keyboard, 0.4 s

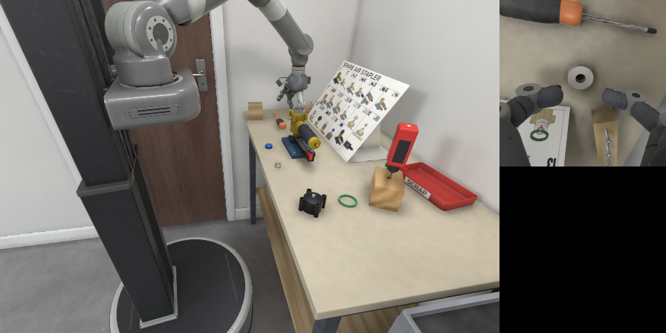R 209 426 1160, -1 100 5, -28 -5 96, 45, tips 0 -35 158, 30 125 157, 0 33 160, -30 125 157. Base. Camera 1295, -1 54 84, 100 1 0

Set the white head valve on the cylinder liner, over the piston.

> a1 f29 x1
